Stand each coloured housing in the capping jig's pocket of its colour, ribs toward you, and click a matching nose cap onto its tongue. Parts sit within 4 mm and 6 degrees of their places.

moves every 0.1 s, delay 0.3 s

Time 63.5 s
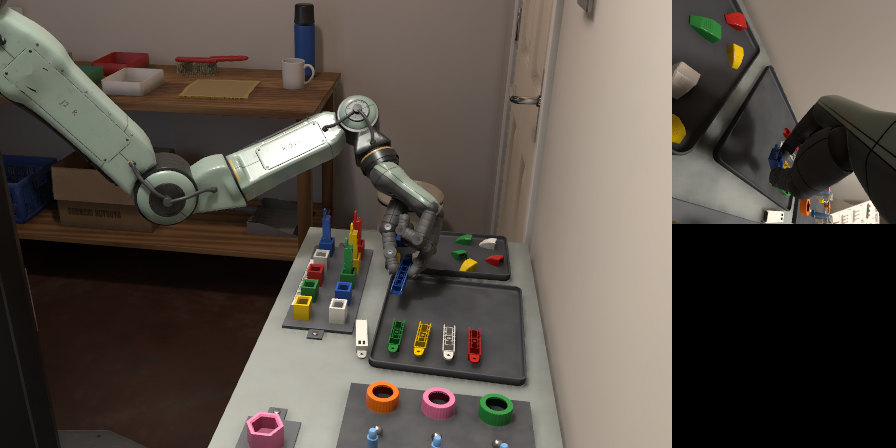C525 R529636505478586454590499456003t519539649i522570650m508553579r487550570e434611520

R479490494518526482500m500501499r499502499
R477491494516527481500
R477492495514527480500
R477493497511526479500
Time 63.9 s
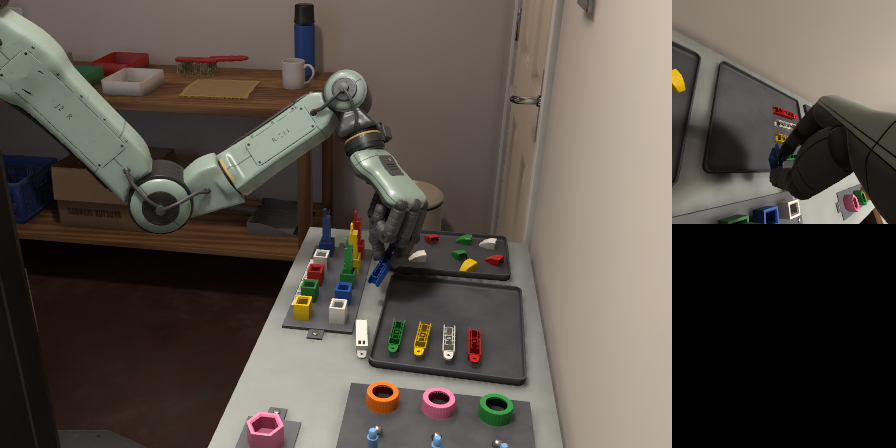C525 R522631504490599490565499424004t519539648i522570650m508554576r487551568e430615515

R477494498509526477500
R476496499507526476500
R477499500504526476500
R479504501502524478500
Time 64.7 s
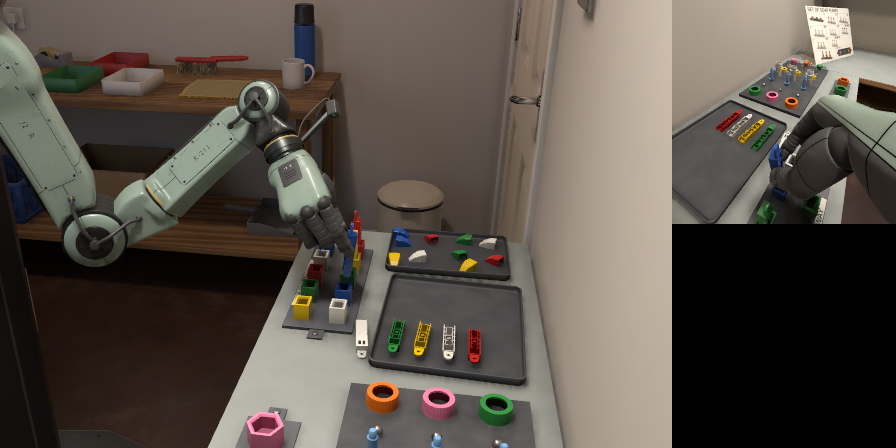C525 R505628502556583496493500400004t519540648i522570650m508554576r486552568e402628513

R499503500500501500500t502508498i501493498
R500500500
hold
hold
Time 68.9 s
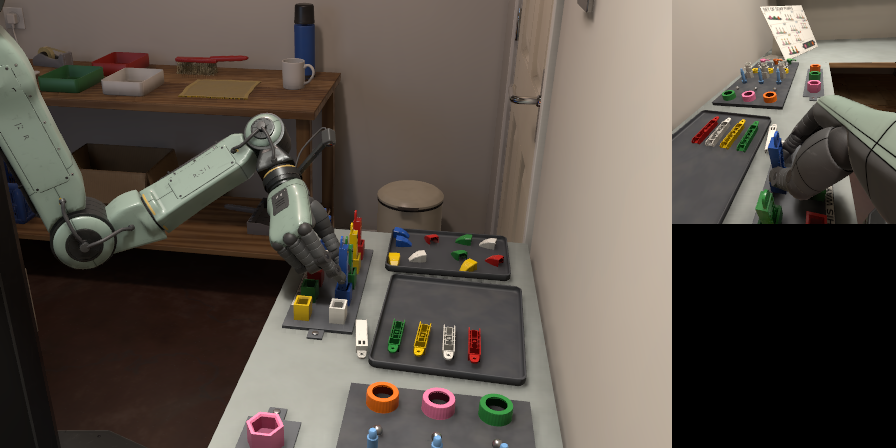C525 R504639502560578483476498403004t520539648i521571651m508554576r486552567e399628514

hold
R500500500
hold
Rt500506498i501494498
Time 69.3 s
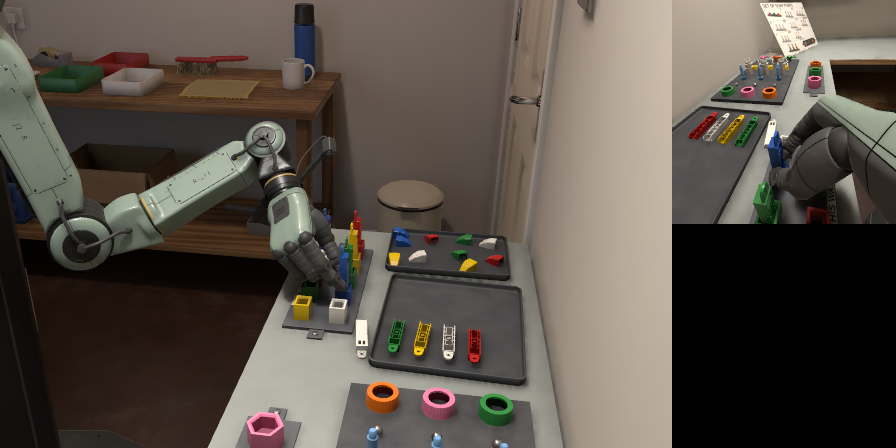C525 R504642502560578483476498403004t520539649i521570650m508554576r486552567e398629513

R500500500500500501500t500502500i500498500
R500499500500500502500t500499500i500501500
hold
Rt500499500
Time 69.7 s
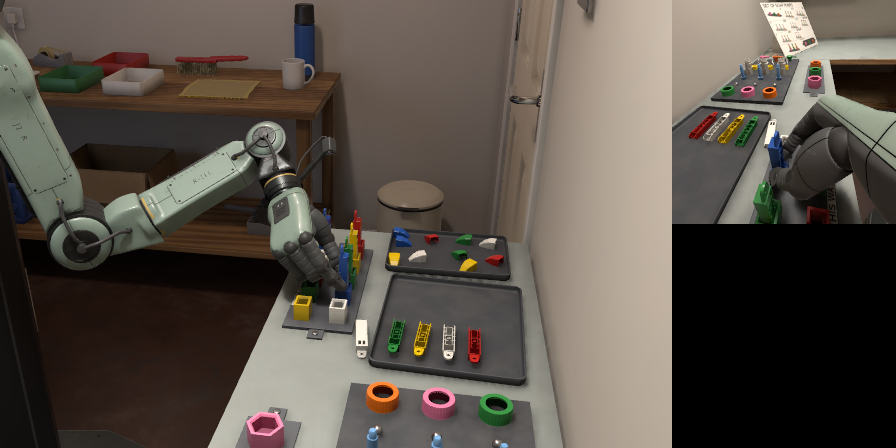C525 R504642502560578483475498403005t520538648i521571650m508554576r486552567e398629513

Rt500499500i500501500
Rt500497500i499503500
R500499500t500496500i499504500
R499496500t500498500i499504500m500500502r500499503
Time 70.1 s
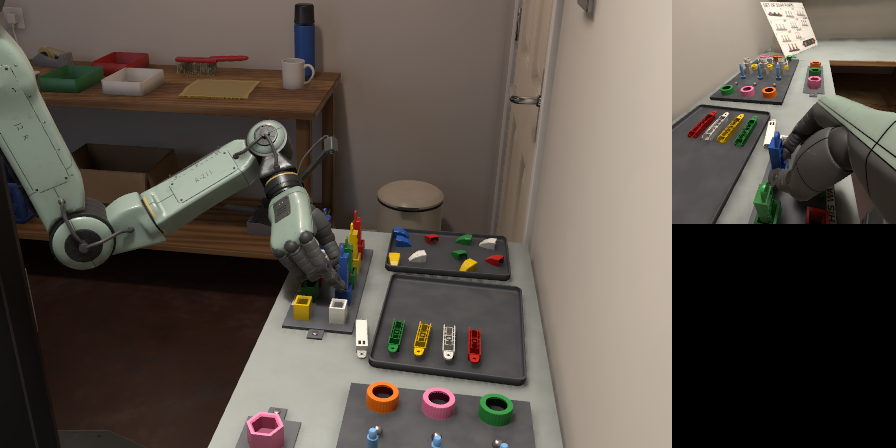C525 R504642502559579483476498403007t520537649i521572650m508554576r486552567e399628513

R495491501500500499500t500501500m500496505r500499506
R491485502m500500506r500499506
R491473502499498499500t500501500m500500505r500499506
R495460500499496500500m500503506r501499506
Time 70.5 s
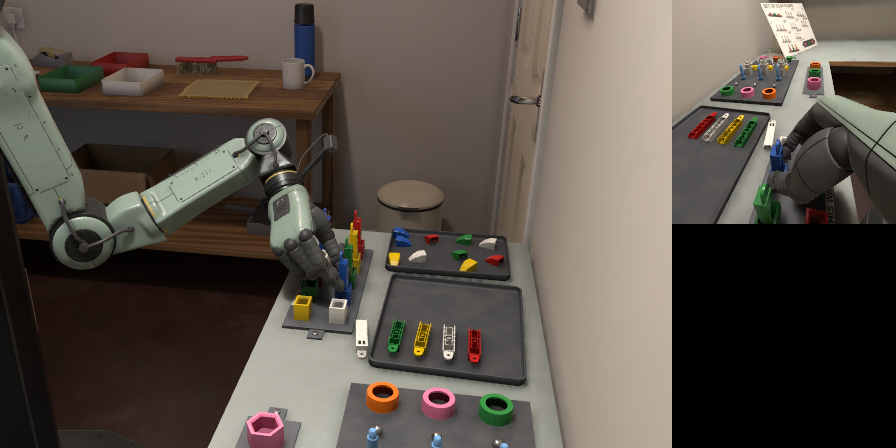C525 R503639502560579483476498403012t520534649i521577650m508553578r486551570e398629513

R504452493501490503500m500500507r501498505
R514453486501482505500r500499504
R522474479500475506500m499499503r500499502
R528497475500471507500
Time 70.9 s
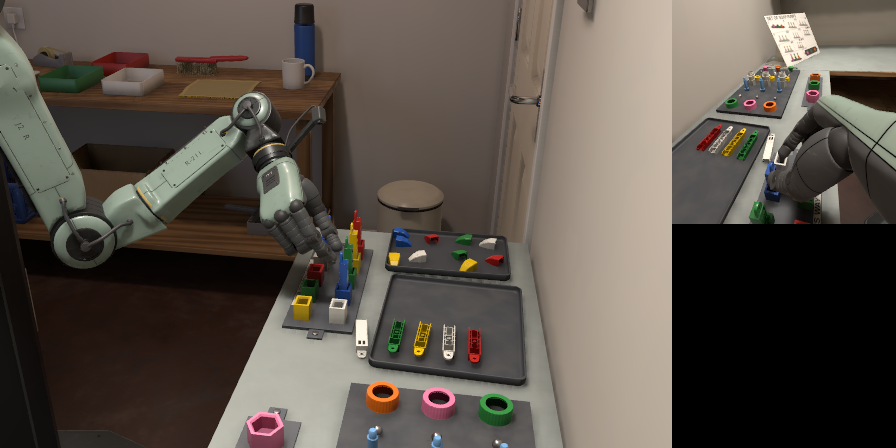C525 R502623502560579488484498401011t520535649i520577650m508553586r487549578e401628514

R530510473499469508500m500500501
R532516473498467508500
R533519473497467507500
R532520474496468506500
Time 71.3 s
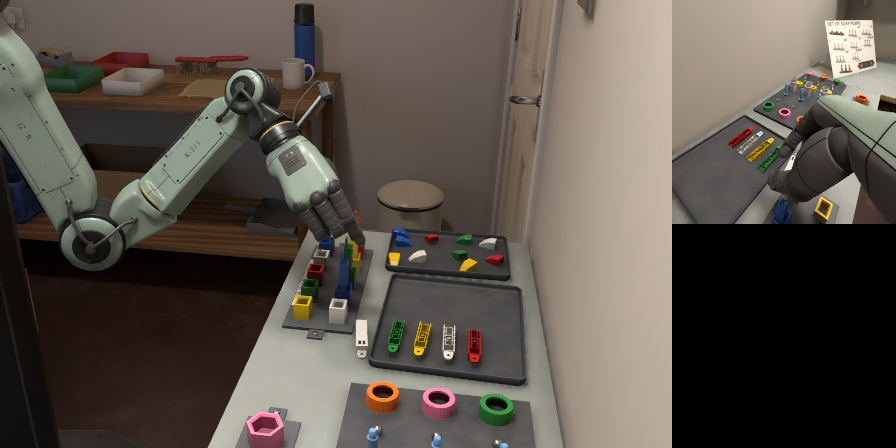C525 R513618492549586512527498404011t520535649i520577650m508552589r487548580e407627507

R531520475496469506500
R532520476495469505500
R532520477494468505500
R530520478494470504500
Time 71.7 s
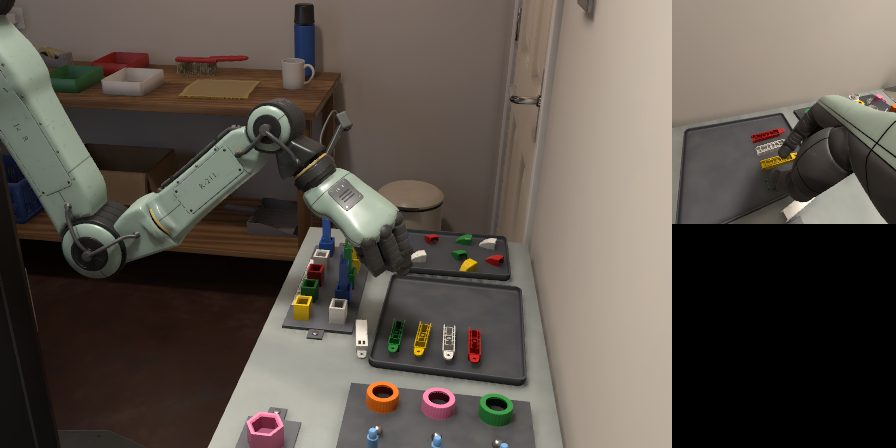C525 R527627482529592527570499429011t520535649i520577650m508552589r487548580e415623497

R528519479494473502500
R525519482494476502500
R517518488496484501500
R509517494498492500500
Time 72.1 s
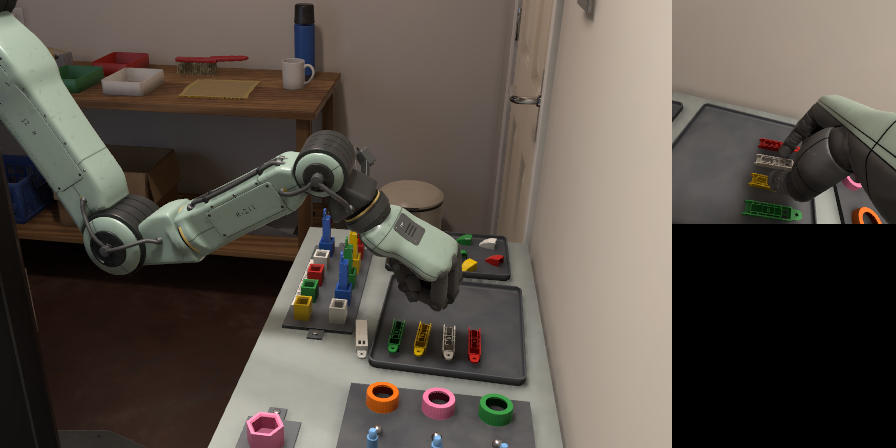C525 R539635472509596527595500468011t520535649i520577650m508552589r487548580e428615486

R503511499499497500500
hold
hold
R500501500
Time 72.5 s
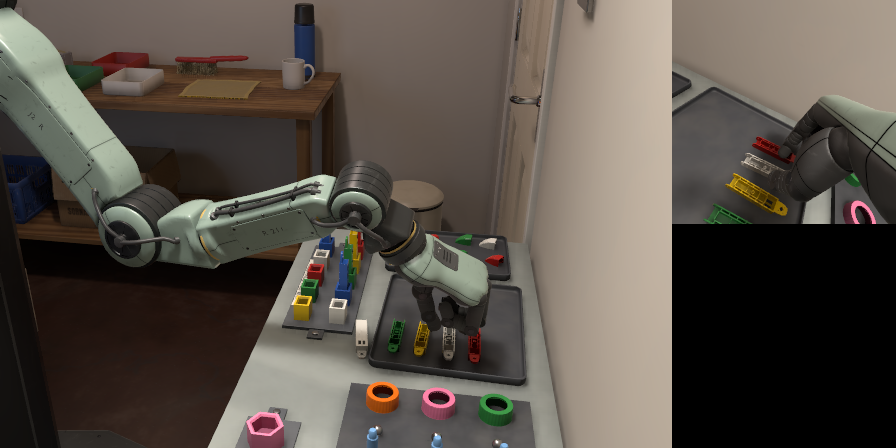C525 R544642468503597524599500484011t520535649i520577650m508553589r487548580e434610483

hold
R500502501
R500506503
R499511504
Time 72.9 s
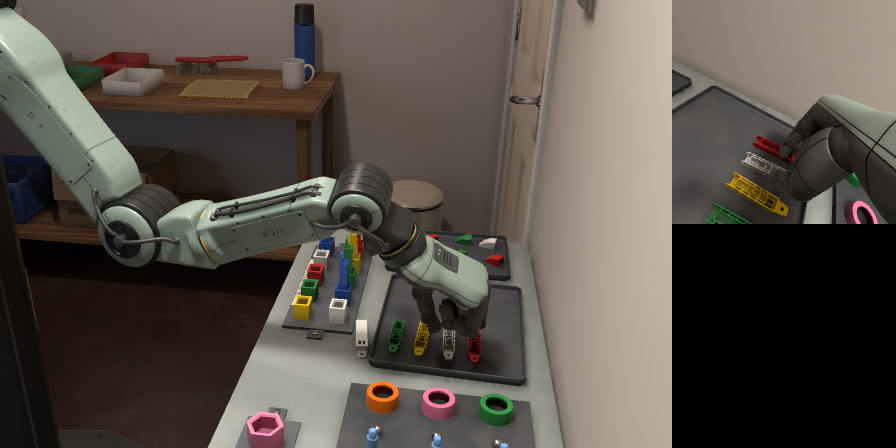C525 R544642468504597524599500484011t520535649i520577650m508553589r487548580e433610483

R499513503
R501511501
R503506500
R504501499
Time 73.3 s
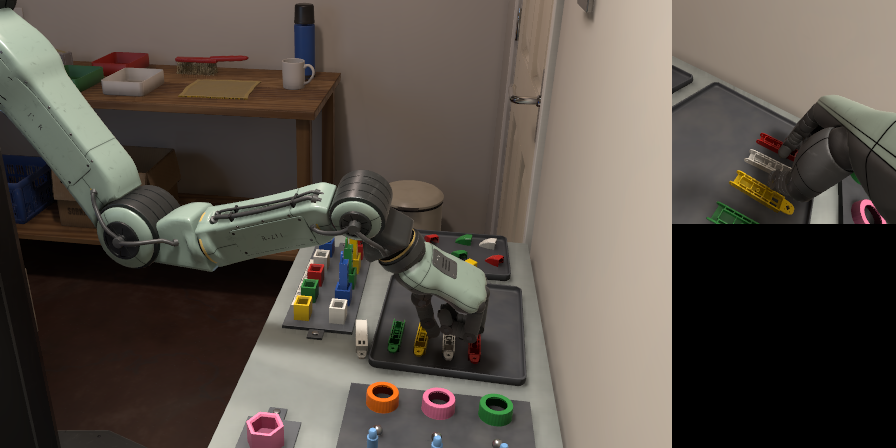C525 R544646470504597524599500484011t520535649i520577650m508553589r487548580e432611484

R501501500
R497504500t499502500i500497500
Rt500505500i501494500
R499501500t500505500i501494500
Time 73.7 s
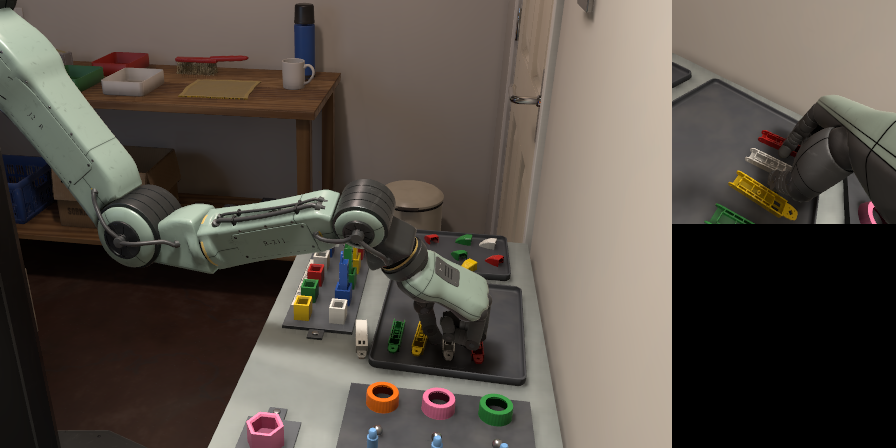C525 R545648470504597524599500484011t520535649i520577650m508553589r487548580e433611484

Rt500505500i501493500
Rt500503499i501495499
Rt501510497i502489496m500500497r500500497
Rt501517494i502484493m500499496r500500496
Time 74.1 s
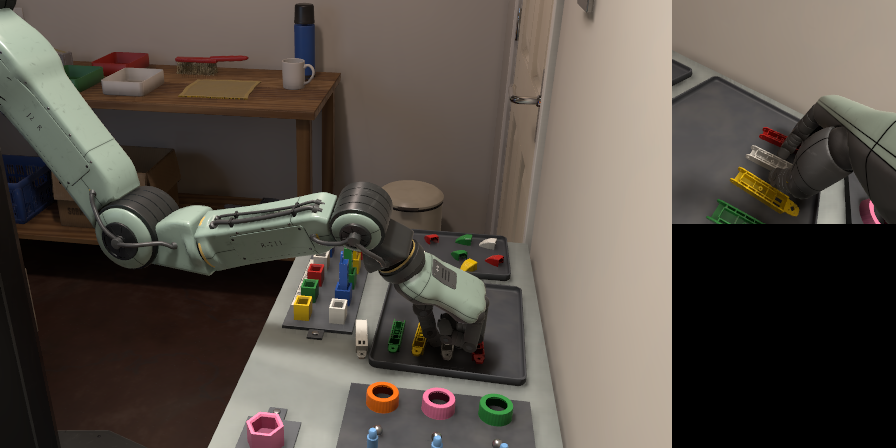C525 R544648470504597524599500484005t520538649i521572651m508553589r487548580e432611484

R500499500t501511497i501490497
R500492501499498500500t501508498i501493498m500500496r500500497
R498483502496496500500m500500496r500500497
R494477506489489500500t501507498m500500496r500500497
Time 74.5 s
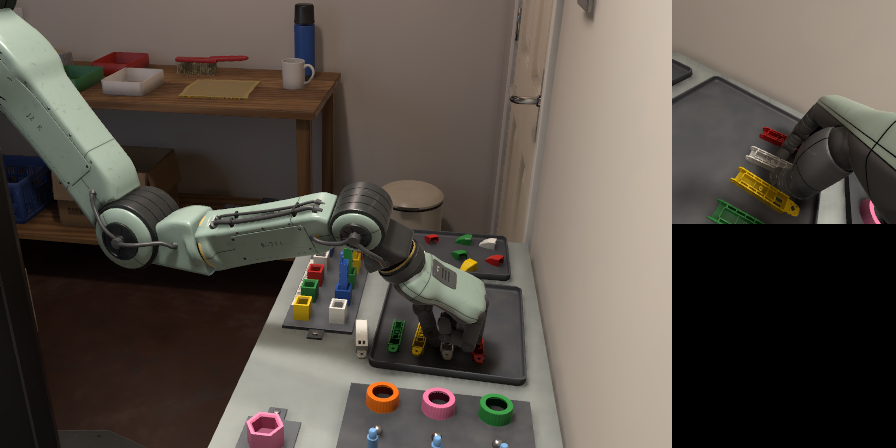C525 R544648470504597524599500484003t519540648i521571650m508552586r487548576e432611484

R488477510482482501500t501508498i501491497m500500496r500501497
R484479513477477500500t501510497i501490497m500500496r500501497
R480482515475475498500t502512496i502488496m500500496r500501497
R476486516476475496500t502514496i502487496m500501497r500501497
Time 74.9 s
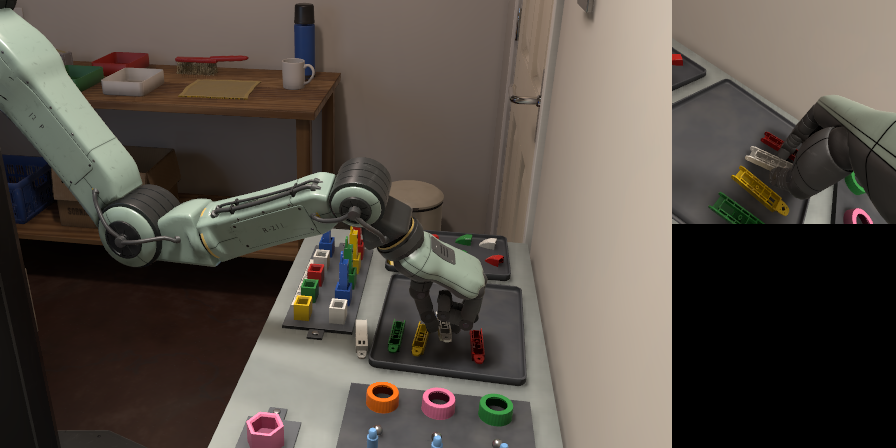C525 R541640471501600508600499501003t519539649i521571650m508552581r487549572e433611486

R474490516476475493500t502516495i503485494m500501498
R472493515476474491500t502517495i503483494m500501498r500501498
R470494515477474489500m500501499r500502499
R469495514479475486500
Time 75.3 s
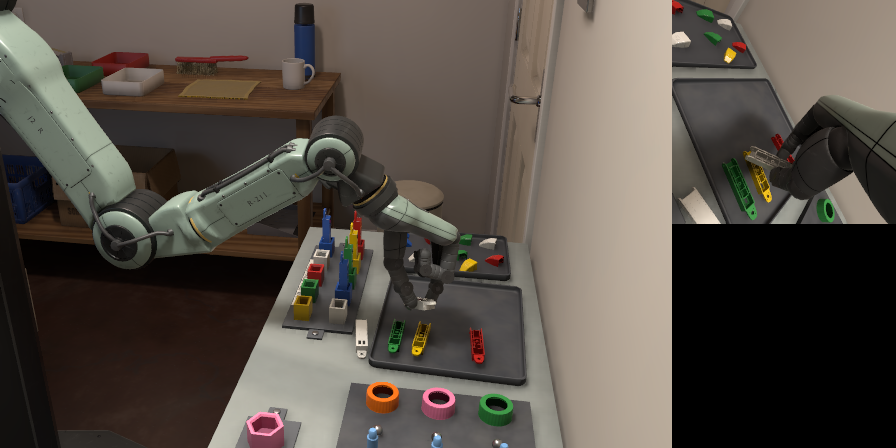C525 R532633477513595472592499538003t520540648i521571650m508553577r487550569e424618493

R469496513481475484500
R471497511484476484500
R473498509486477484500
R476500508488479484500
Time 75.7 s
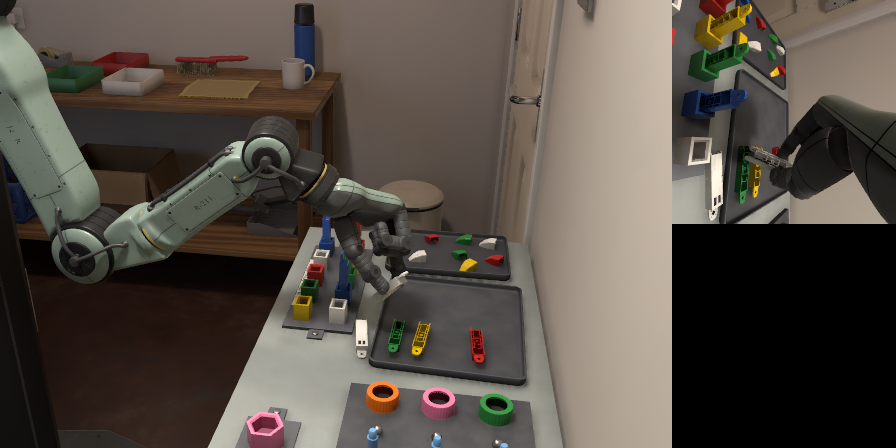C525 R520629482547576455570499571003t520540648i522571650m508554576r487552568e403628498

R478501506491482484500
R480501505493483484500
R481504505494484485500
R482507504495485485500
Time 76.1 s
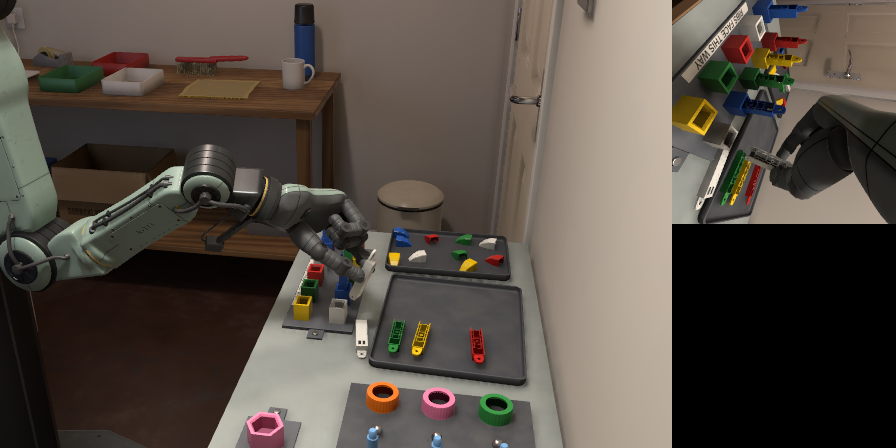C525 R510627486576553463544500590003t520540648i522571650m508554576r487552568e382632502

R485509503496486486500
R489510502497489489500
R493509502498493493500t503516495i502484494
R497505501t502510497i501489496r500500499
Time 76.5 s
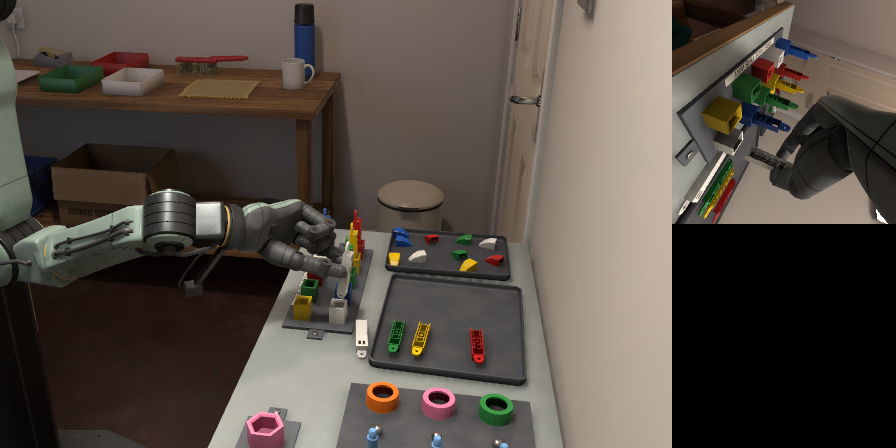C525 R503629489593531480522500598003t520540648i522571650m508554576r487552568e371632506

Rt502507498i501493498
hold
hold
R500503500
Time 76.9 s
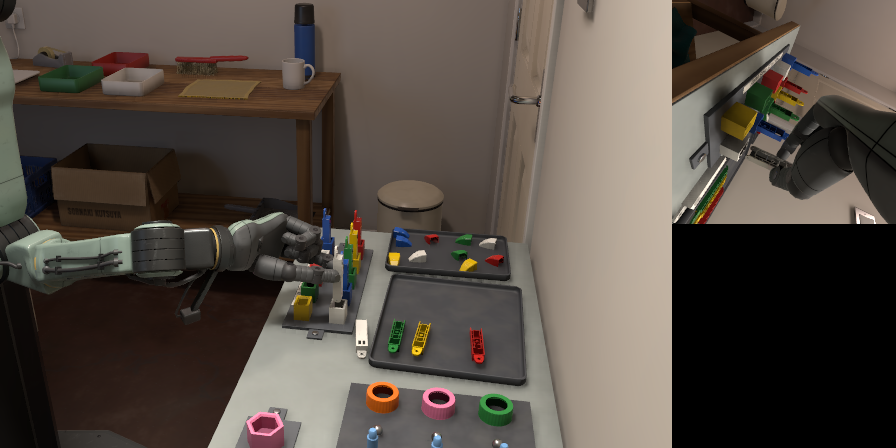C525 R501631489596524485516500599004t520539648i521571650m508554576r487552567e369632507

R500507500
R500508500
R500508500
R500510499
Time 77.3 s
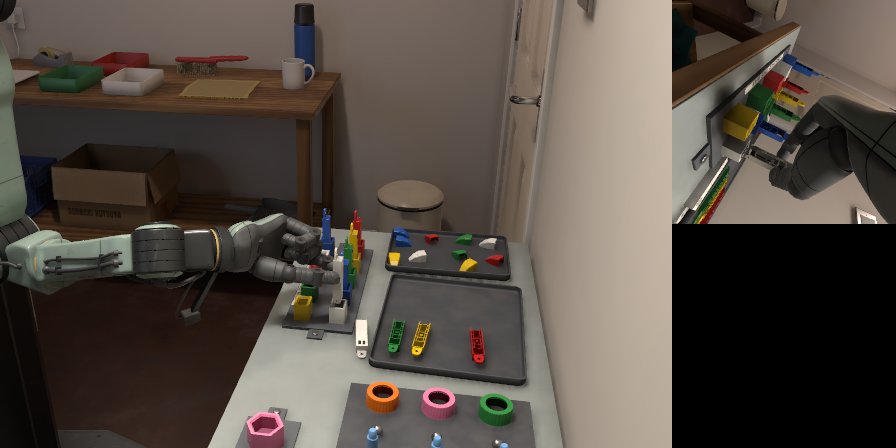C525 R501633489596524485516500599004t520539648i521571650m508554576r487552567e369632507

R500511499501499500500
R500512500
R500511500500500499500
R500507500
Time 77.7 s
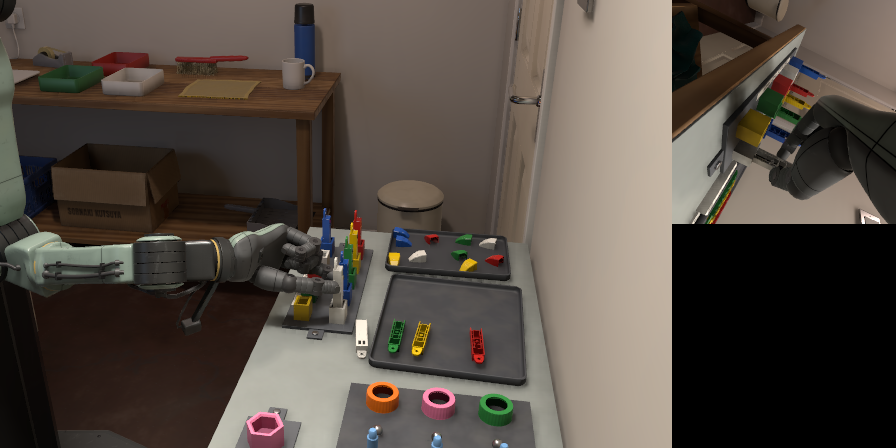C525 R501637489596524486515499599004t520540648i521571650m508554576r487552567e368632507

hold
hold
R501501500501500502500t501504499i501496499
Rt501500500i500499500
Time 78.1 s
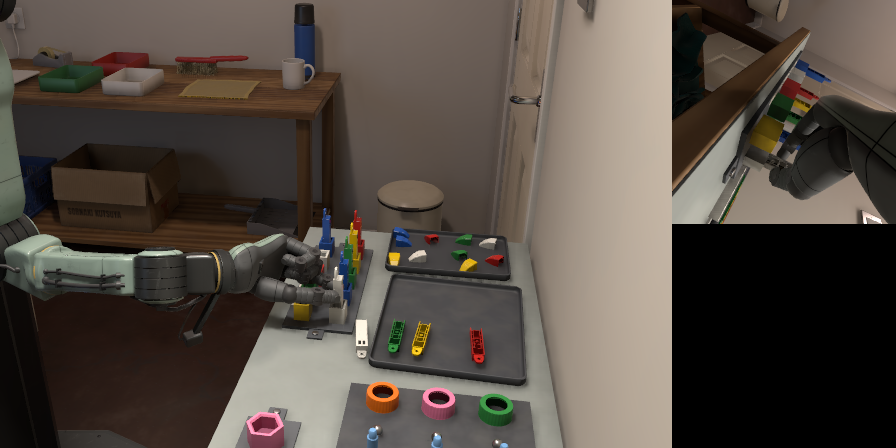C525 R501640489596523486515499599004t520540648i521571650m508554576r487552567e368632508

R500500500t500499500i500501500
R500500500500500501500
R500500500t500499500i500501500
Rt500499500i500501500
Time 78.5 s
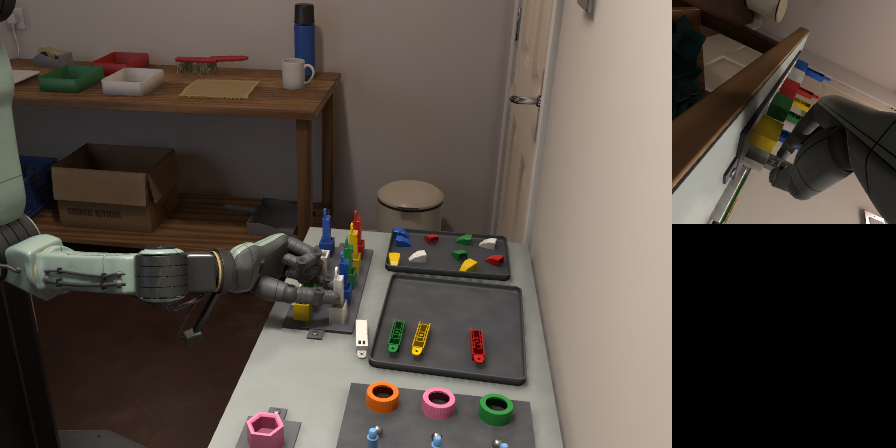C525 R501640489596525486515499599006t520538648i521573651m508554576r487552567e368632507

R500499500t500497500i499503500
R500496500
R500491500500500499500i499503500m500500502r500498504
R501484500m500498508r500498506
R506473497500502501500m500499505r500499506
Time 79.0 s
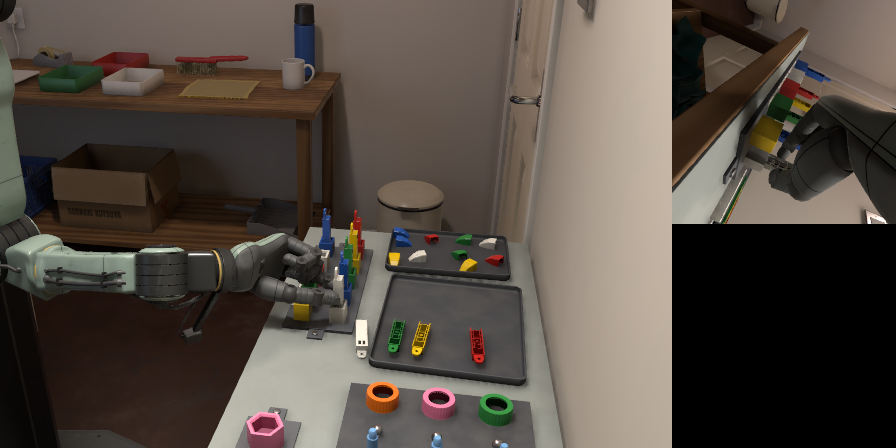C525 R501640489596526486515499599009t520536648i521575650m508554576r487552567e368632507

R513467495501506506500m499499508r500499507
R519477494503510512500m499500506r500499506
R522492493505513515500m500500506r500498505
R523498492506514516500r500499503
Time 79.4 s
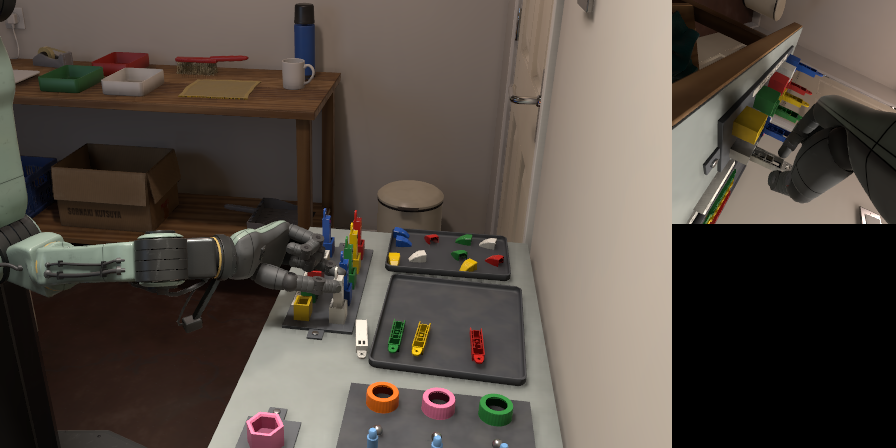C525 R503631488595527483518499598011t520535648i520577651m508553582r487550573e372632505

R524500491508516517500m500500502
R525502490510517517500
R526504490511517518500
R529505488513518519500
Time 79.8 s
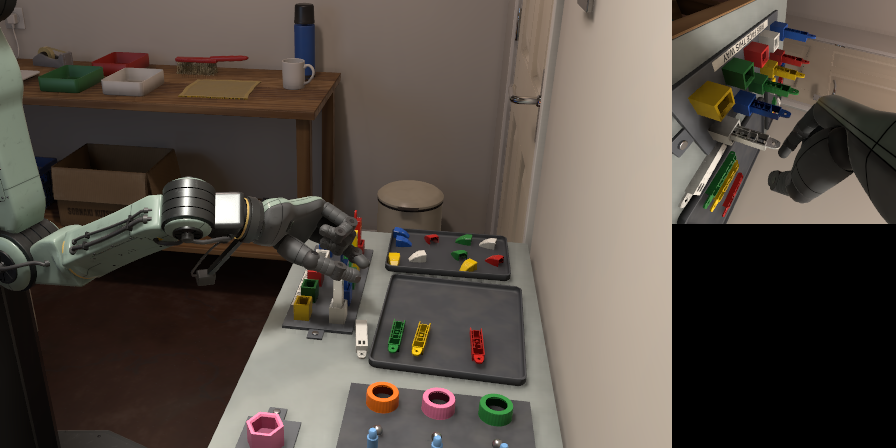C525 R512628484581550469537498593011t520535648i520577651m508552588r487548579e386631500

R533505487515520520500
R534506485518521519500
R535506484520522518500
R533506483521522516500
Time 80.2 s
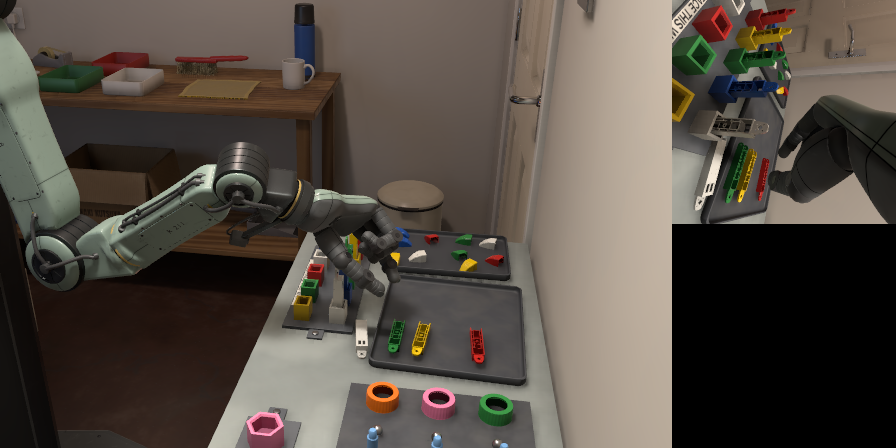C525 R524631479552576461562497578011t520535648i520577651m508552589r487548580e409625494

R530506483521520514500
R528507483522520512500
R527507483524521510500
R524507483526522508500
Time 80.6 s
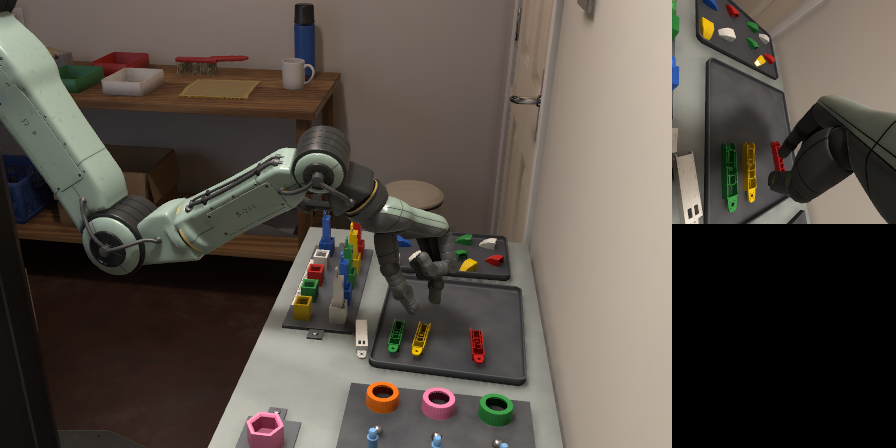C525 R538635473517596476585498552011t520535648i520577651m508552589r487548580e431613487

R520507484527522506500
R516508485527522503500
R513508487526520501500
R509508490522517499500
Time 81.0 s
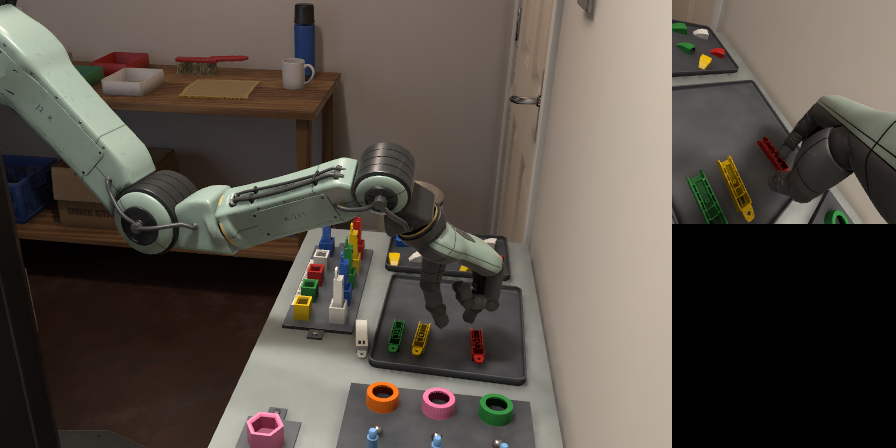C525 R549638467498599511598500521011t520535648i520577651m508552589r487548580e443600477

R506509493515512498500
R503508496508507498500
R501504498503504499500
hold
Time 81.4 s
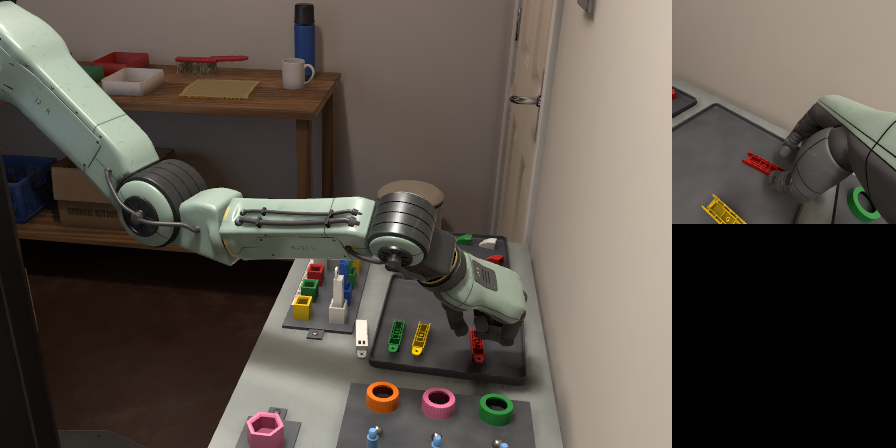C525 R554641463503589545600500493011t520535648i520577651m508552589r487548580e444597471

hold
R500503505
R501506510
R501509513
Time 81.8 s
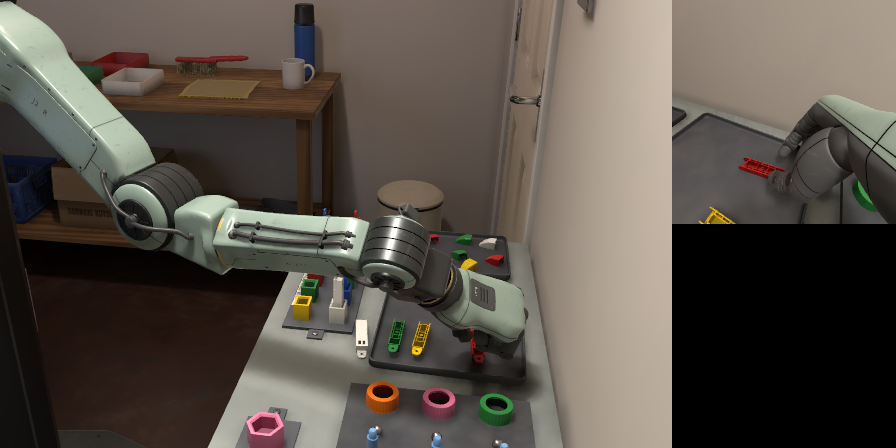C525 R555642463506587549599500488011t520535648i520577651m508552589r487548580e443598471

R501510512
R501510507
R500509502t500501500i501496499
R499507501t500504500i501493499
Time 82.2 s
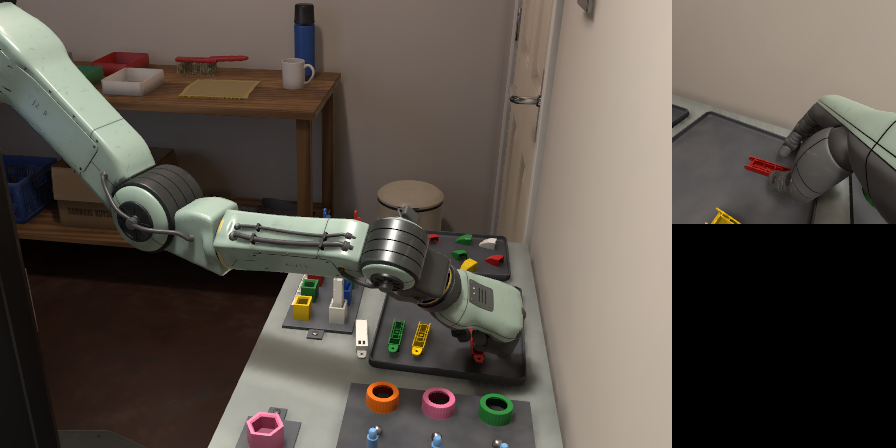C525 R555645467506587549599500488011t520535648i520577651m508552589r487548580e442600474

Ri501494500
R500501500t499504500
Rt499500500i499500500
Rt500506498i501494497m500500499r500500499
